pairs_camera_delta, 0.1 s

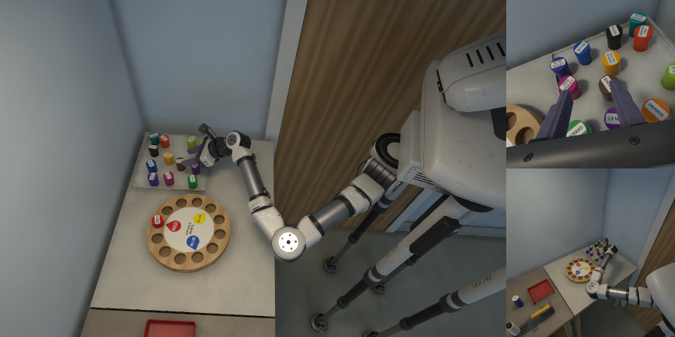R -234 -41 1152, -83 20 52, 20 -76 62, 47. Base. Camera 1029, 8 -60 -80

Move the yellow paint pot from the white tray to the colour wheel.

position x=+19 y=-42 z=+36 rotation rx=-0.3 ry=+2.7 rz=+4.0
